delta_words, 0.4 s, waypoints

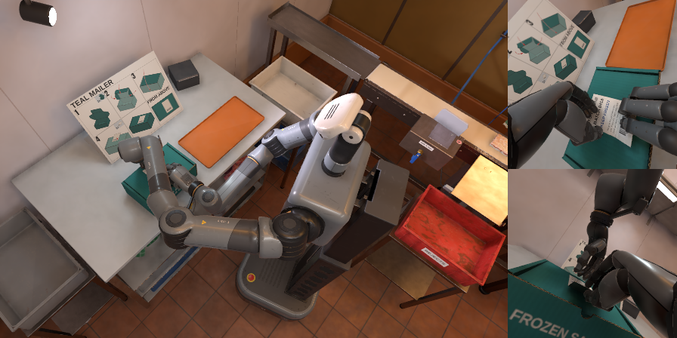R -231 1175 619, -58 70 42, -49 -71 51, 4, tips 17 35 123, 24 54 125, 6 57 123, -13 52 120. L -297 1164 644, 11 96 -26, 19 -28 -94, 26, tips 17 -25 124, 25 -68 125, 6 -68 125, -15 -69 121. Base. Camera 2156, 8 87 49, 100 -9 0

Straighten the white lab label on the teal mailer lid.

R left 1 up 1 tipaway 0 open 1t499500500i500500500m500500500r500500500 L right 9 down 21 away 6 tipaway 0 open 1t500500500i500500500m500500500r500500500 B500500500
